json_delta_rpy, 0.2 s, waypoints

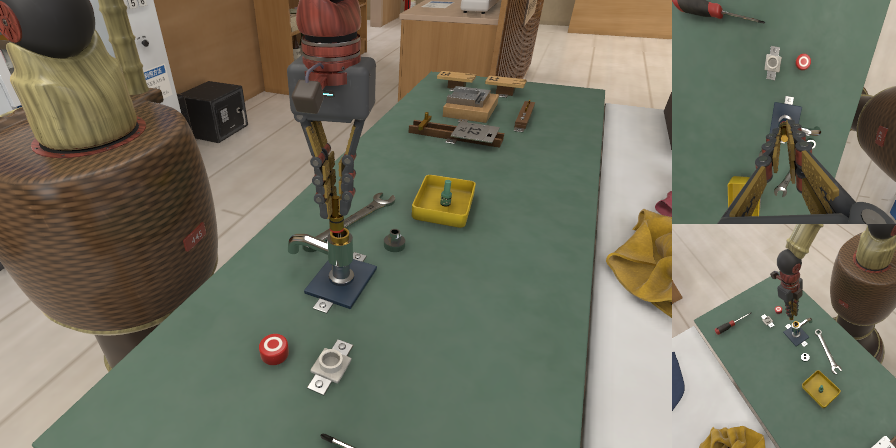R 508 -55 987, 0 -1 -100, -99 -10 0, 9. Camera 695 -522 1302, -31 76 -58, 94 35 -4

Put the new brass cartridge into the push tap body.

{"arm": {"position": {"x": -6.0, "y": 22.1, "z": -9.3}, "rotation": {"roll": 0.6, "pitch": 0.1, "yaw": 0.0}, "grip": 0.00}}
